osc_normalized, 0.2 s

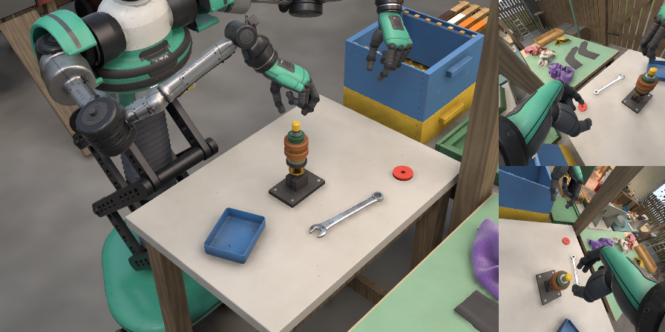R 500 75 1070, -1 0 -100, 72 69 0, 34, tips 15 22 124, 24 71 125, 6 71 125, -10 40 66, -22 39 60. L 537 325 1061, -14 -33 -93, -93 36 1, 20, tips 15 -22 124, 15 -71 125, 6 -43 74, -10 -40 66, -21 -39 60. Base. Camera 1348 -825 1941, -57 51 -64, 70 71 -6

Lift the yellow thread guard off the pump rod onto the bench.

[0.001, 0.045, -0.096, 0.001, 0.003, 0.019, 0.30, 0.000, 0.000, 0.000, 0.000, 0.000, 0.000, 0.000, 0.000, 0.000, 0.000, 0.000, 0.000, 0.000, 0.000, 0.000, -0.026, 0.124, -0.079, -0.063, 0.010, -0.059, 0.59, 0.000, 0.000, 0.000, 0.000, 0.000, 0.000, 0.000, 0.000, 0.000, 0.000, 0.000, 0.000, 0.000, 0.000, 0.000, 0.000, 0.000, 0.000]
